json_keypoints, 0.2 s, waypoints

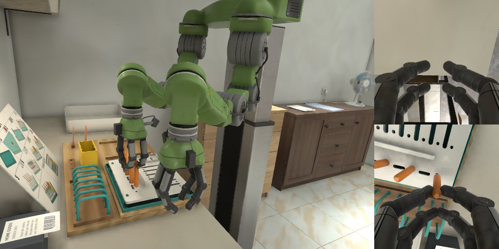R 478 210 936, 1 0 -100, -26 97 -1, 7, tips 19 -10 146, 18 12 146, -18 6 146, -18 -4 146. L 437 459 956, 0 0 -100, -100 1 0, 18, tips 18 16 146, 18 -17 147, -18 -17 147, -18 17 147. Base. Camera 653 882 1274, -45 -85 -28, -89 45 7
{"right": {"points": [476.3, 210.2, 1055.9, 480.9, 197.0, 936.0, 474.1, 222.7, 935.9], "thumb": [18.6, -10.4, 146.1], "index": [18.4, 12.1, 145.9], "middle": [-18.4, 6.2, 145.7], "ring": [-18.4, -4.3, 146.1]}, "left": {"points": [437.7, 459.6, 1076.2, 418.6, 459.5, 956.3, 456.1, 459.2, 956.2], "thumb": [18.5, 16.4, 146.3], "index": [18.4, -17.1, 146.8], "middle": [-18.4, -16.8, 146.8], "ring": [-18.4, 16.7, 146.5]}, "base": [0.0, 0.0, 0.000]}

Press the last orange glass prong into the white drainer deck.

{"right": {"points": [475.8, 210.2, 1053.6, 479.6, 200.3, 933.6, 474.5, 219.6, 933.5], "thumb": [18.6, 2.3, 140.5], "index": [18.4, -6.9, 137.3], "middle": [-18.4, -12.2, 136.2], "ring": [-18.4, 14.9, 135.4]}, "left": {"points": [437.3, 460.2, 1076.2, 418.3, 460.0, 956.2, 455.6, 459.7, 956.1], "thumb": [18.5, 16.3, 146.3], "index": [18.4, -17.0, 146.8], "middle": [-18.4, -16.7, 146.9], "ring": [-18.4, 16.4, 146.5]}}
